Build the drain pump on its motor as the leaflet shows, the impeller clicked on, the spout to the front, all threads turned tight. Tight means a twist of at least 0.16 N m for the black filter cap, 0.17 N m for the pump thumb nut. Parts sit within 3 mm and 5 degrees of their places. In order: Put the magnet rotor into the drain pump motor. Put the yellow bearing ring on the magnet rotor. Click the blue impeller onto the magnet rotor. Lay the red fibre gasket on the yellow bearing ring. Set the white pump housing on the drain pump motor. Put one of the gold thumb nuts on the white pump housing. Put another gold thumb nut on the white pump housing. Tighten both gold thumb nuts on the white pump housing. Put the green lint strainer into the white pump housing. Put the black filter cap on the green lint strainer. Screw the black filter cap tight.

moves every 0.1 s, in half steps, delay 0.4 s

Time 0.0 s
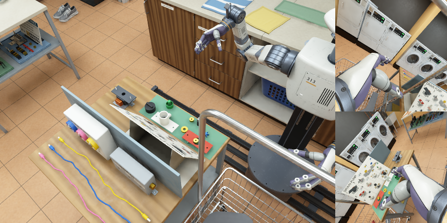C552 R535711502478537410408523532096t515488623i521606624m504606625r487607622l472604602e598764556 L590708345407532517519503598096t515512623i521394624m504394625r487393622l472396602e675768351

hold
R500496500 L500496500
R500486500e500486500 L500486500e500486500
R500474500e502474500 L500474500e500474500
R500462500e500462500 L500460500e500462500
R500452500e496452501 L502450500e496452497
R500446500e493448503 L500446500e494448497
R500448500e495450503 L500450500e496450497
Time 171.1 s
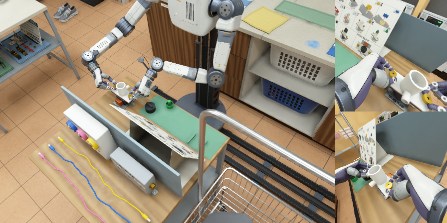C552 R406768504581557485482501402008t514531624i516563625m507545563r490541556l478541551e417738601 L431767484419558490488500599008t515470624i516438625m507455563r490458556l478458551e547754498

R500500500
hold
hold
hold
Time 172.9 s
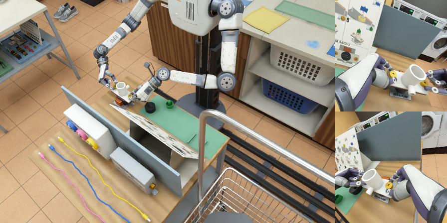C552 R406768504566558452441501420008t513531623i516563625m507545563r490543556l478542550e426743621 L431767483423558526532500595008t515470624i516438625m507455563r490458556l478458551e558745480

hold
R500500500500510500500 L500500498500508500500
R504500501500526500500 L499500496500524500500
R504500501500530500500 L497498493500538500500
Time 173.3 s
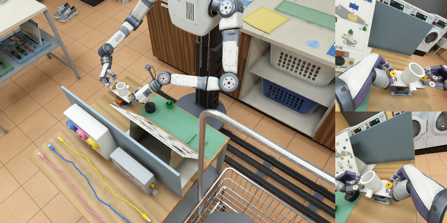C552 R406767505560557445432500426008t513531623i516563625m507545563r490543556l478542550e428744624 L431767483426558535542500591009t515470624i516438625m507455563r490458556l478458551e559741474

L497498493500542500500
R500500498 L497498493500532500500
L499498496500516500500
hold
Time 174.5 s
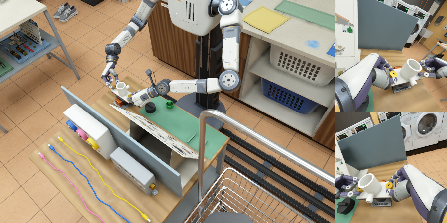C552 R406767505545558432417500445008t513531623i515563625m507544563r490543556l478542550e437749627 L431767483439558554566500575009t516470624i516438625m507455563r490457556l478458551e557726462

Rt505520493i503480493 Lt502478492i503521492
Rt499500500i500500501 Lt500501500i500501500
Rt500498500i500502500 Lt500502500i500498500
Rt501496500i500504500 Lt500503500i500496500
Rt502495500i500506499m500500502r500499502l500499501 Lt500506500i500492500m500500502r500501502l500501501
Rt502495500i500507499m500498507r500497503l501497503 Lm500503504r500500504l501503503
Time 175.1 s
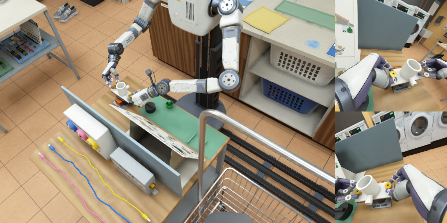C552 R406768505541557429414500450008t514530624i515562625m507545563r490543556l478542550e440751627 L431767483439558554566500575009t515470624i515438625m507455563r490457556l478458551e557726462

Rt501497500i500503500m500499506r500498506l500498504 Lt500503500i500497500m500502508r500501504l500501504
Rt501499501m499500506r500499504l501498506 Lt500499500m500501507r500503504l500501503
Rt500501501m499500505r500500503 L502502502500494500500m500499506r500503504l500499504
Rm500500502r500500502l501500504 L501502504500480500500r500501505l501501505
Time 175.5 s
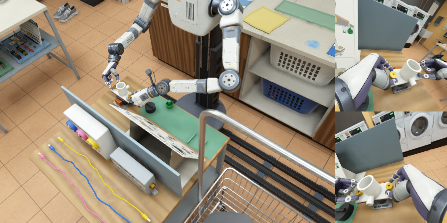C552 R406767504541557429414500450015t514526624i515566625m507545563r490543556l478542551e441751626 L431767483439558554567500575015t515475625i515433625m507455563r490457556l478458551e557726462

Rt500501500m500500502r500500502l500500502 L503502509500458500500e512582567
Rm500500502r500500502l500500502 L504500511500434500500m499500502r500500502e500608605
Rr500500502 L504498513500416500500r500500501e477612634
Rr500500502 L502500512500408500500e449596644
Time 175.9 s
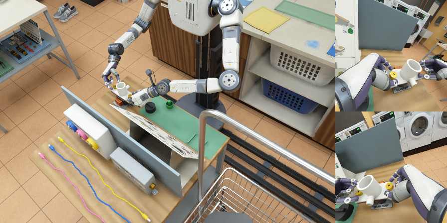C552 R406767504541557429414500450019t515523624i515570625m506544571r490541561l479539557e441751626 L431767483438558553566500575018t515477625i515430625m507457571r490460562l478460555e557727462

Rm500500501r500500502 L500500512500408502500e423570640
L498500512498408502500e404544635
L498498512498426500500e415520602
L498498510500460500500
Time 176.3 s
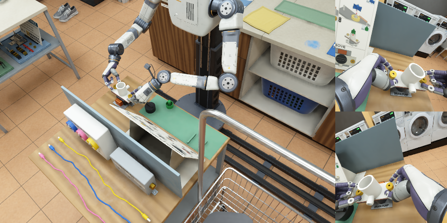C552 R406767504541557429414500450018t515524624i515570625m506544573r490541564l478539559e441752626 L431767484422558525530500595018t515476625i515430625m506457574r490460566l479461559e557746481

hold
hold
hold
hold
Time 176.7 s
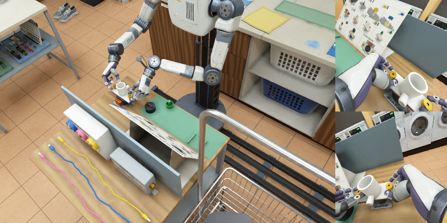C552 R406767505541557429414500450018t515524624i515570625m506544574r490540566l478539559e441751626 L431767484422558476471500596018t515476625i515430625m506457574r490460566l479461559e541756506

hold
L498500502
hold
hold
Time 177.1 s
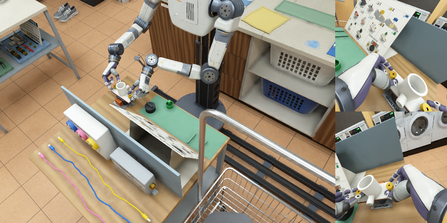C552 R406767504541557429414500450018t515524624i515570625m506544574r490540566l478539559e441752626 L431767484423557472466500594018t515476625i515430625m506457574r490460566l479461559e539756509

hold
hold
L502500500t500494500i500505500
L502500498498500500500
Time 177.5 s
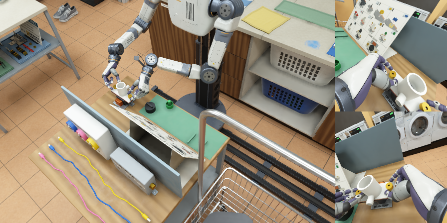C552 R406767504541557429414500450018t515524624i515570625m506544574r490541566l478539559e441752626 L431767484423558472466500594018t515476625i515430625m506457574r490460566l479461559e539756509

L502502498i500505500
Lt500499500i500505500
Li500505500
Lt500498499i500501499
Lt501482495i502515495m500500499r500500499l500500499
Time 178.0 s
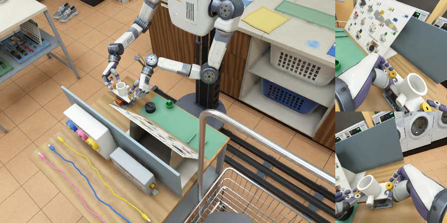C552 R406767504541557429414500450018t515524624i515570625m506544574r490541566l478539559e441752626 L431767484423557472466500594013t515473625i515433626m506457574r490460566l479461559e539756509

L500500500t503467487i505528487m500500497r500500497l501500497
Lt505458480i507537480
Lt505460480m500500497r500500497
L502500498500502500500t505460480i508537480m500500497r500500497l501500497
L503500496500516500500m500500497
L505500495500532500500m500500497r500500497
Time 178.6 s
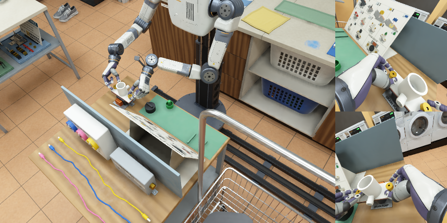C552 R406767504541557429414500450018t515524624i515570625m506544574r490541566l478539559e441752626 L431767484423557472466501594009t515471624i515437625m506457573r490460565l479461558e539756509

L505500493500540500500m500500497r500499497l500500498
L503498492500538500500e547488443
L503498494500526500500m500500497r500499498l500499498
hold
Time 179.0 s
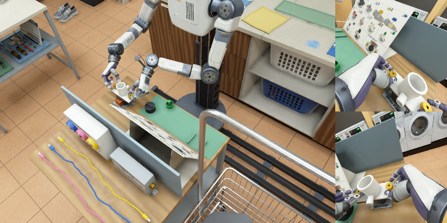C552 R406767505541557429414500450018t515524624i515570625m506544574r490541566l478539559e441752626 L431767484422557475470501595008t515469624i515437625m506457569r490460561l479461555e541756507

Lm500500497r500499498
hold
Lm500499498l500499499
L502498498500510500500
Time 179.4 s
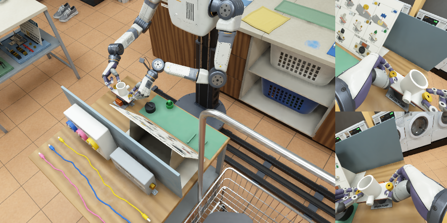C552 R406767504541557429414500450018t515524624i515570625m506544574r490541566l478539559e441752626 L431767484418558494493501600008t516470624i515438625m506456566r490460558l479461553e549755498

L503498496500526500500m500499499r499499499
L503498492502538500500
L501498492502542500500
L501498494500534500500
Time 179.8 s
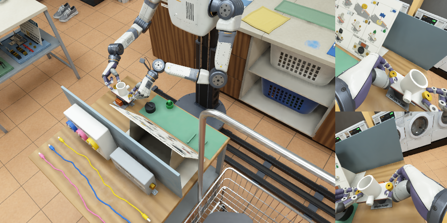C552 R406767505541557429414500450018t515524624i515570625m506544574r490540566l478539559e441752626 L431767484418558495495501600008t516470624i515438625m506456563r490459557l479459551e549755497

L503498496
hold
hold
L501498496500518500500e510476465
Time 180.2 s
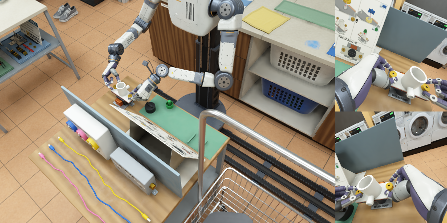C552 R406767504541557429414500450018t515524624i515570625m506544574r490541566l478539559e441752626 L431767484419558513516500599009t516470624i515438625m506455562r490458556l478459551e555751489

L499498494500534500500
L499498492502542500500t502460480r500499500l500499500
L499498494502540500500
L501498496500528500500
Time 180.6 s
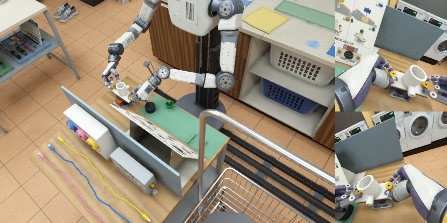C552 R406767505541557429414500450018t515524624i515570625m506544574r490541566l478539559e441752626 L431767484421558519524501597009t517470624i515438625m506455562r490458556l478459551e557749486

hold
L502498498
hold
hold
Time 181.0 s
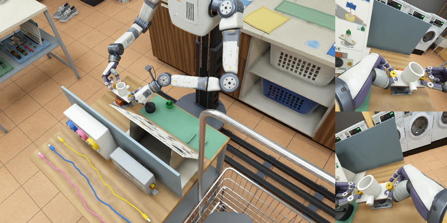C552 R406767504541557429414500450018t515524624i515570625m506544574r490541566l478539559e441751626 L431767483428558539548500588009t517470625i515438625m506455562r490457556l478458551e559741475

L500498498502518500500
L499498496502532500500
L499498496500526500500
L501498496500512500500
L502498498t500459480i507536481
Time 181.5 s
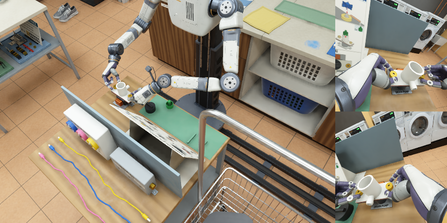C552 R406767505541557429414500450018t515524624i515570625m506544574r490541566l478539559e441751626 L431767483429558541550501586009t517470625i515438625m506455562r490457556l478458551e559739472

hold
hold
R500500498500488500500 L500498500500514500500
R498500498502474500500 L498498498500522500500
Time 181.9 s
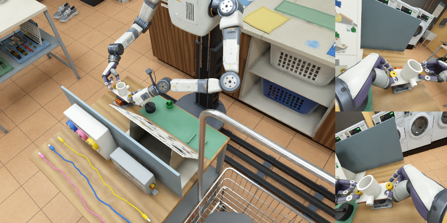C552 R406768504541557429414500450018t515524624i515570625m506544574r490541566l478539559e441751626 L431767483436558550562501579009t518471625i515438624m506455562r490457556l478458551e558731466

R492502497502458500500e430460493 L498498498500518500500
R490502496502446500500e438466470
R491500493500438500500e446474445
R491498491498430500500
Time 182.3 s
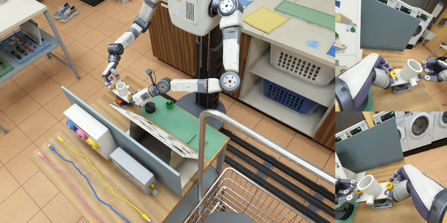C552 R407767504543557430415500447018t515524624i515570625m506544574r490540566l478539559e439750627 L431767483437558552564501577009t517470625i515438625m506455562r490457556l478458551e558730464

R493498491498424500500 L495500503500502500500
R496498489498422500500
R497498491500440500500
R499498496500468500500
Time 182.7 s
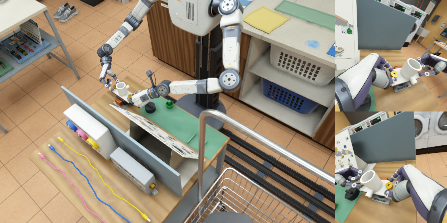C552 R406768504564558450438501421018t515524624i515570625m506544574r490540566l478539559e426743621 L431767482441558557570500572007t513469624i516438625m506455562r490457556l478458551e557724460

L497500504500502500500
hold
hold
hold
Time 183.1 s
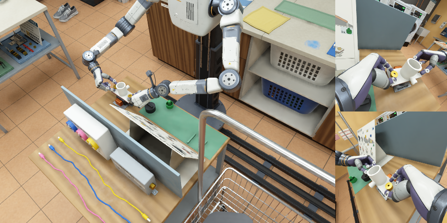C552 R406767503581557487484500401018t515524624i515570625m506544574r490540566l478539559e417737600 L431767482442558557570500572008t513469624i516439625m506455562r490457556l478458551e556724460

hold
R500502502t500505500i500496500 Lt502479492i503520492
Lt500501500i500501500
Rt500505500i500496500 Lt500502500i500498500
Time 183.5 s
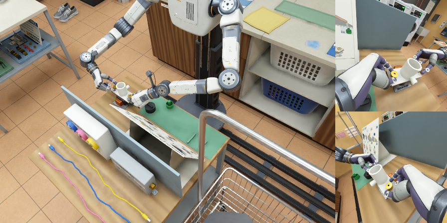C552 R406767504581557490488500401018t515524624i515570625m506544574r490540566l478539559e416736598 L431767482442558557570500571007t513469624i516438625m506455562r490457556l478458551e556723460

R500500500t500505500i500496500 Lt500504500i500496500
Rt500499500i500496500 L497500504t501507500i500493500m500500502r500501502l500501501
Rt500499500i500495500 Lt502507500i500492500m500501507r500501504l501502505
Rt501515496i502486496m500500499r500500499l500500499 Lt502503500i500495500m500501509l500501503
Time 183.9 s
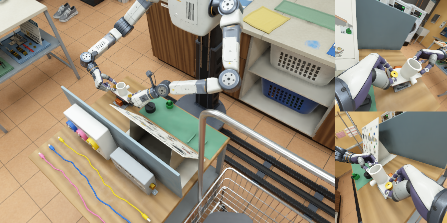C552 R406768504581557490488500401013t515527624i515567625m506544574r490541566l478539559e416736598 L431767482442558557570500571009t513470624i515438625m506455562r490457556l478458551e556723460

Rt503531488i505472488m500500497r500500497l501500497 Lt501500500i500499500m500501507r500501506l501501505
Rt505542480i507463479 Li500502500m500500505l501501504
Rt505540480m500500497r500500497 Lr500501505
R500500500500502500500t505541480i508463480m500500497r500500497l501501497 Lm500500502l500501502
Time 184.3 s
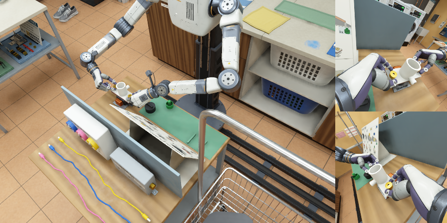C552 R406768504581557490488500401012t515527625i515565626m506544574r490540566l478539559e416736598 L431767483442558558571500571019t514477624i515431625m506456565r490458558l478459553e556723460

R502500502500516500500m500500497 Lm500500502
R501500504500528500500m500500497r500500497 Ll500500501
R501500504500524500500m500500497r500500497l500500498
hold
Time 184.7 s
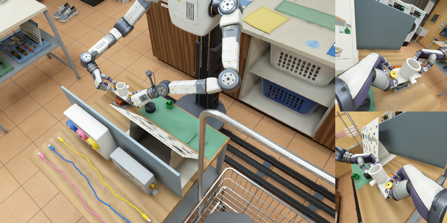C552 R406768504581557490487500401008t515530624i516562625m506544571r490540563l479539557e416736598 L431767483442558558571500571019t515477624i515430625m506457573r490459564l479461558e556723460

Ri508462479m500500497r500501497l500500498
hold
Rm500500497l500501499
R500500500500510500500
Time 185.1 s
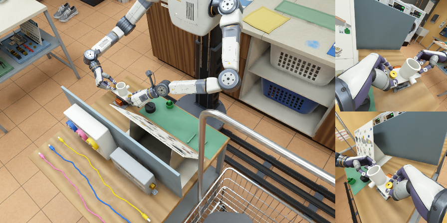C552 R406767504579557479474500403007t514531624i515563625m506544568r490540559l479540554e418739605 L431767483442558557571500571019t515477624i515430625m506457574r490460566l478461559e556723460

R500502502500526500500m500501498r499501499
R501500504500528500500
R502500502498518502500t508539480r499501499l500501499
hold
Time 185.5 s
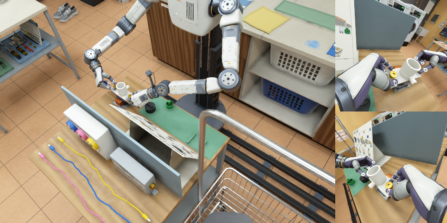C552 R406768504579557478474500404007t513531624i515563625m507544564r490541557l479540552e418739606 L431767483442558557571500571019t515477624i515430625m506457574r490460566l478461559e556723460

R498502498500502500500
hold
hold
R498502500498518500500t510537482r500501500
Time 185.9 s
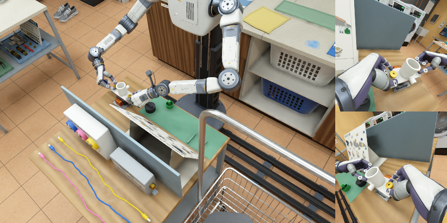C552 R406767504575558468460500408007t512532623i516564626m507545563r490542556l478541551e421741612 L431767483442558557571500571019t515477624i515430625m506457574r490460566l478461559e556723460

R500502502498532500500
R502500502498526500500
R500500500500512500500
R498502498500504500500
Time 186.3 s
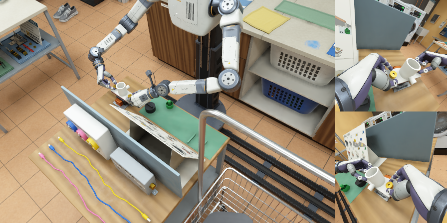C552 R406767504575558468460501408007t512532623i516564626m507545563r490542556l478542551e421741612 L431767483442558557571500571019t515477624i515430625m506457574r490460566l478461559e556723460

hold
Rt511538481
R500502500500512500500
R500502500500526500500
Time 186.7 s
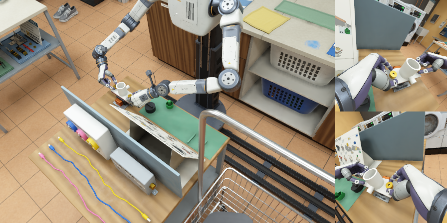C552 R406767505570557457448501415007t512532623i516564626m507545562r490543556l478542551e423742618 L431767483442558557571500571019t515477624i515430625m506457574r490460566l478461559e556723460

R502500502498530502500
hold
hold
R505500495500502498500
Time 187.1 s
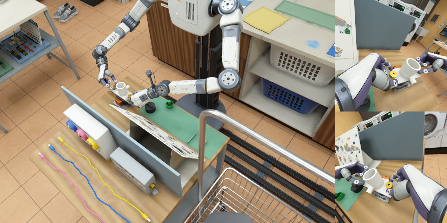C552 R406767505569558456446501416007t512532623i516564626m507545562r490543556l478542551e424742619 L431767483442558557571500571019t515477624i515430625m506457574r490460566l478461559e556723460

hold
hold
Rt508530488i506471487 Li500499500
Rt503511497i502489497
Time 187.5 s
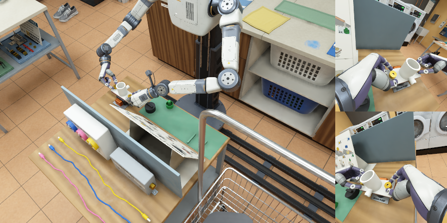C552 R405768505562558447435500424007t514532624i515563625m507545562r490543556l478542551e426743624 L431767483442558557571500571019t515477624i515430625m506457574r490460566l478461559e556723460

Rt500499500i500501500
Rt500497500i500503500
Rt501496500i500505500
Rt502490500i500510500m500499505r500498504l500499504
Rt502490500i500509500m500499506r500499504l500499503
Rt501494500i500504500m500501507r500498507l501498506
